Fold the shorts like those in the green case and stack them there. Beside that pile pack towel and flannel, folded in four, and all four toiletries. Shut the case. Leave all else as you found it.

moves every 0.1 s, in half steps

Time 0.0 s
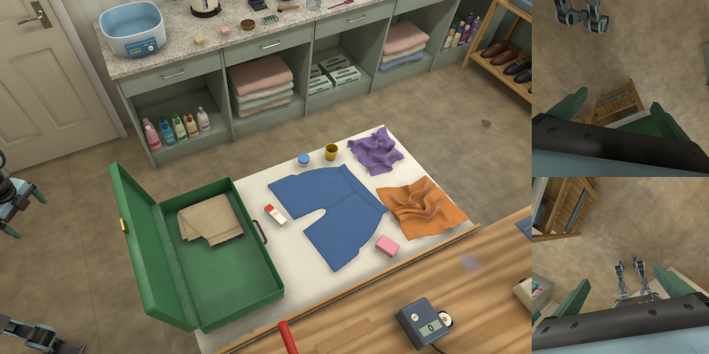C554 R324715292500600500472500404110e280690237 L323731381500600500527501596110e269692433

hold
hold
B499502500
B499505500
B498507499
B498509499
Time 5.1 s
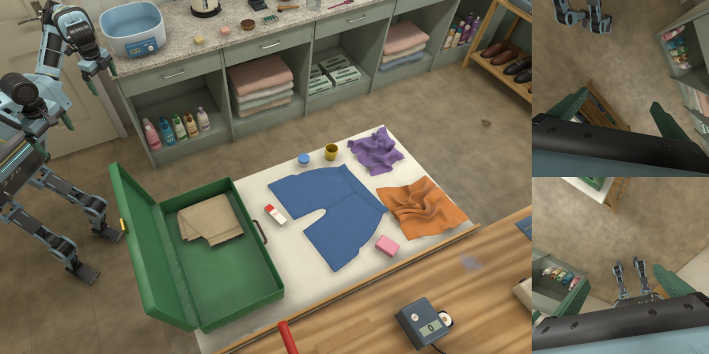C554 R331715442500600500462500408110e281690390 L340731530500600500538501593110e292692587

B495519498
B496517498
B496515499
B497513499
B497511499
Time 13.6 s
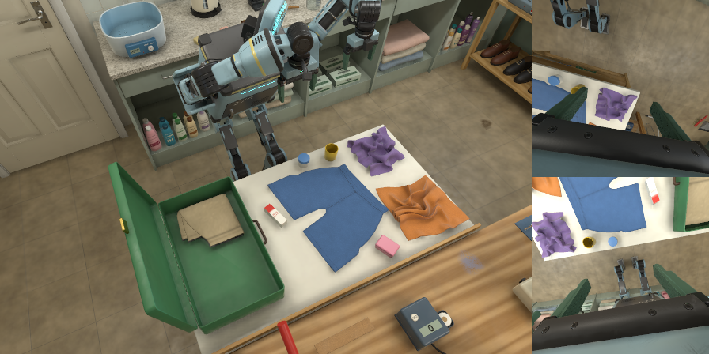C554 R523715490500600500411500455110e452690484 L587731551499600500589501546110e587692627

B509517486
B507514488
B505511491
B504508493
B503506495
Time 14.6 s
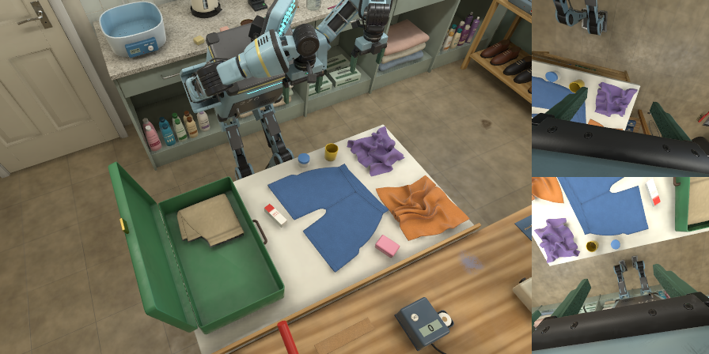C554 R526715488500600500409500458110e456690485 L593731546499600500591500542110e597692622

hold
hold
hold
B502501502
B510504507
B524509516
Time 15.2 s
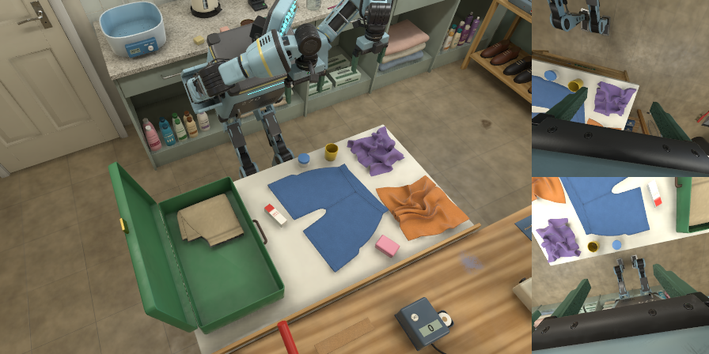C554 R529714487500600500410500457110e458690483 L595730547500600500590500543110e598692621

B537514526
B547518534
B553521538
B555522539
B553521538
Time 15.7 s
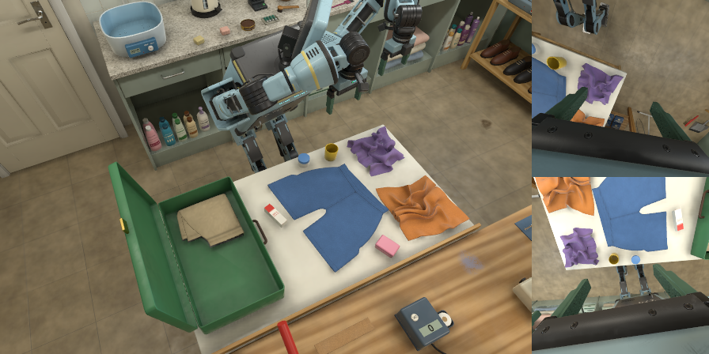C554 R564715475500600500416500445110e490690464 L621731543499600500584501555110e613692619

B548519535
B538516528
B526511519
B513505509
hold
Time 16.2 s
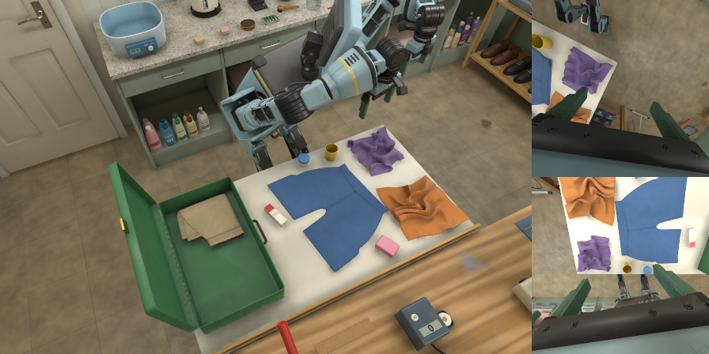C554 R585715471499600500421500439110e516690453 L637731543499600500579501561110e624692618

hold
hold
hold
hold
hold
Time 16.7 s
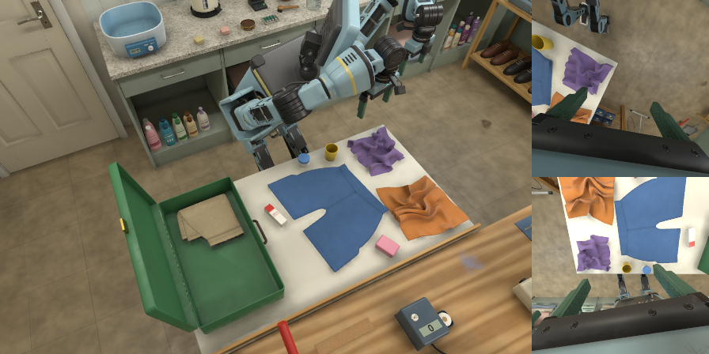C554 R584715471500600500421500439110e515690453 L635731543499600500579501561110e623692618

hold
hold
hold
R494520470500514500495
R486542442500528500490
R483550428500534500500
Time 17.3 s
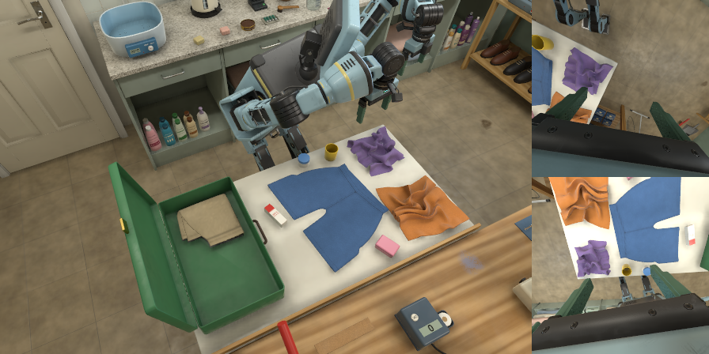C554 R583719465500600500415500448100e513692448 L636731544499600500579501561110e623692618

R485548430500534500495
R485548434500534500500
R485550434500534500495
R485548430500534500500e468520468
R483548430500534500495e470518472
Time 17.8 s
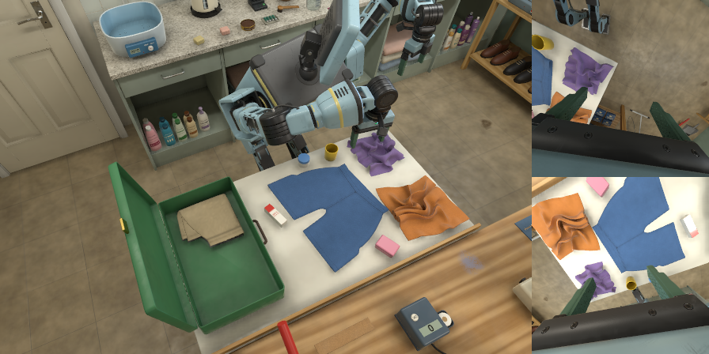C554 R578733447500600500403500477090e504698438 L635731543499600500579501561110e623692618

R485548432500534500500e472520474
R485550432500532500495e474522474
R485548432500532500500
R485548432500534500496
R485548432500534500500
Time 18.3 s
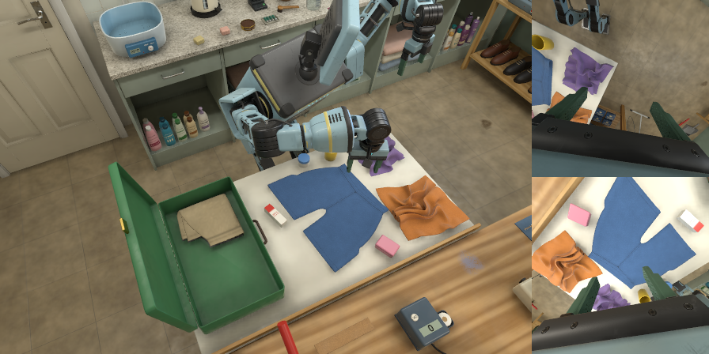C554 R573746428500600500400500509076e498704431 L635731543499600500579501561110e623692618

R485548432500534500495
R485548432500534500500
R485548432498532498495
R485550430498532500500
R485548432500534500495
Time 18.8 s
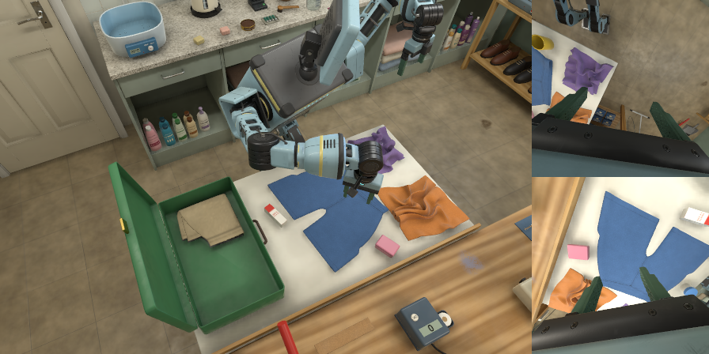C554 R569759409500600500408500540066e494711426 L635731543499600500579501561110e623692618

R485550432500534500500
R485548432500534500495e500524490
R485548432500534500500e502524492
R485548432498534498495e504526490
R485550432498534500500e510528492
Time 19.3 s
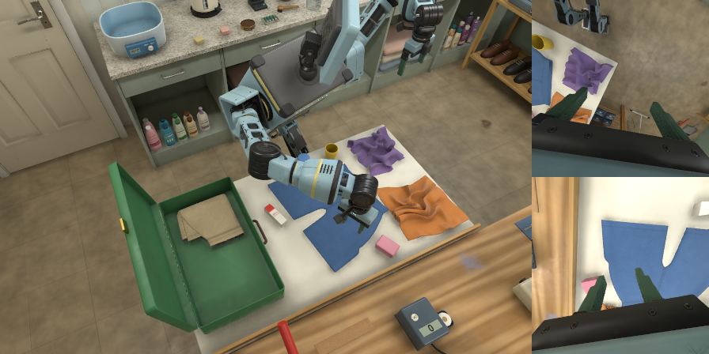C554 R565771393500600500424500565051e494719423 L635731543499600500579501561110e623692618

R485550432500532500495
R487548432500532500500
R485546436500532500500
R490528460498520500500
hold
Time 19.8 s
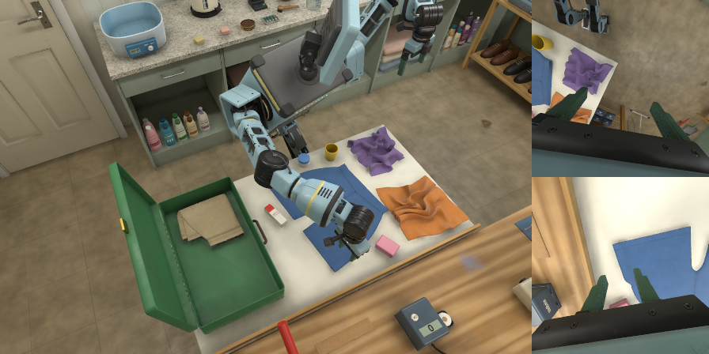C554 R560785374500600501447499585046e499728421 L635731543499600500579500561110e623692618

hold
hold
hold
hold
L502502502498498502500
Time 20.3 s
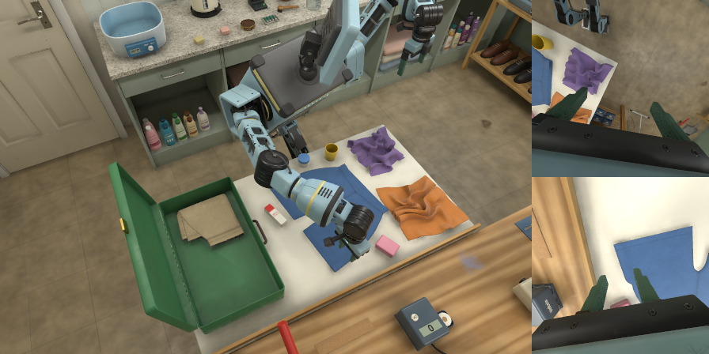C554 R560784374500600500447500585046e499727421 L635731543499600500579501561110e623692618

L504502504498494504500
L506504506496492506500
L506506508496490508500
L506508508496488510500
L508508510494486512500e516530514
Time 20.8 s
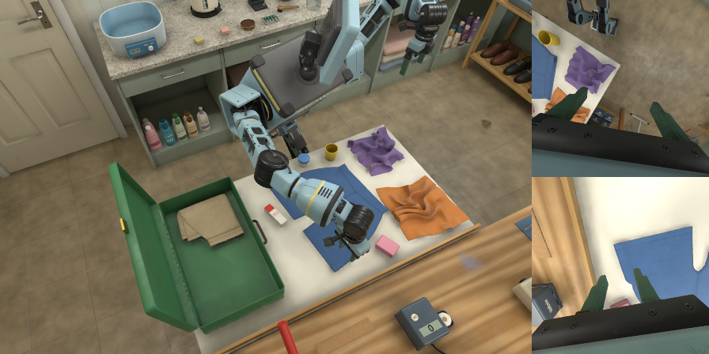C554 R560784374500600500447500585046e499727421 L637732545492600496573509568110e625696620

L510510510492484514500e520538518
L512514512492482516500e520542518
L510516510494480518500e522544516
L510520510494478522500
L510522508494478524500
